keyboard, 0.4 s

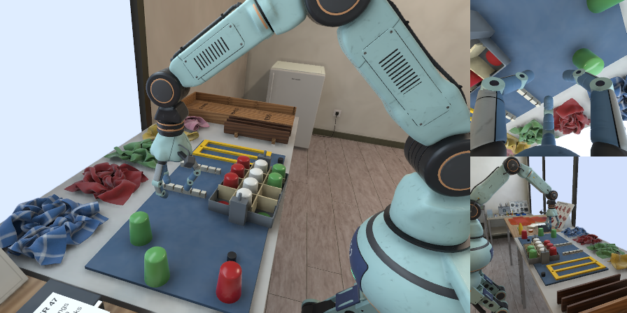R -126 401 569, 0 100 0, -99 0 -11, 52, tips 0 -34 146, 30 17 146, -30 17 147. Base. Camera 1331, 4 47 88, 100 -8 0

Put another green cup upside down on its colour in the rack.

> a58 f14 s54 e1 x1
